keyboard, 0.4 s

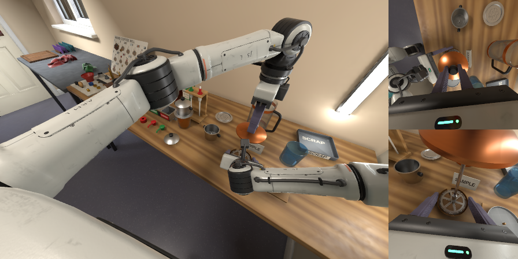R 200 509 354, 31 64 71, 92 -1 -39, 94. L 201 328 353, 0 100 0, 54 0 84, 29. Base. Camera 531, 0 70 71, 100 0 0

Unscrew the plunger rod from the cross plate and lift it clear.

R> x10 L> r14 x14
